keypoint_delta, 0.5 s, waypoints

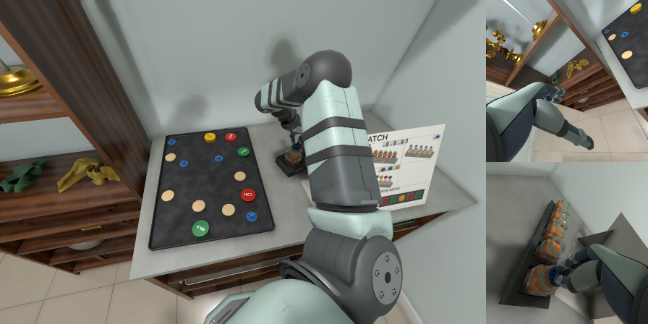R 215 504 538, 0 100 -1, 100 0 6, 5, tips 13 28 104, 20 45 106, 5 46 105, -9 35 50. L -382 319 33, 0 100 0, 62 0 -78, 81, tips 13 10 103, 18 -89 104, 3 -89 105, -11 -90 102. Base. Head -39 49. Camera 640, 0 75 66, 100 0 0

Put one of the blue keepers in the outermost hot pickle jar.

R500514500505500501495500500t500506498i499496499m500498499r500500501 L500500500 B500500500 E500500
